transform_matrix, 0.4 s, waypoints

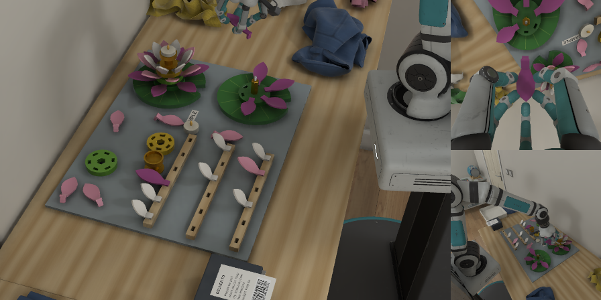R 488 -255 229, 22 -21 -95, 97 -9 24, 45, tips 0 -35 145, 33 -11 146, 11 16 145, -22 30 147, -18 -6 146. Base. Camera 488 1230 1246, 0 -71 -71, -100 -3 3
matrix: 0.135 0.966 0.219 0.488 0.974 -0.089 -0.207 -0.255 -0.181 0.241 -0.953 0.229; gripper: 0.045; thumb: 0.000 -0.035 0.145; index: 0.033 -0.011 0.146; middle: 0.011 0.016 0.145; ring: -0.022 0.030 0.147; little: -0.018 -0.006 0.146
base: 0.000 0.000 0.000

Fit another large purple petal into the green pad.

matrix: 0.126 0.967 0.220 0.486 0.975 -0.080 -0.206 -0.252 -0.181 0.241 -0.954 0.122; gripper: 0.030; thumb: 0.000 -0.032 0.144; index: 0.028 -0.009 0.145; middle: 0.009 0.010 0.142; ring: -0.022 0.029 0.147; little: -0.012 -0.004 0.143
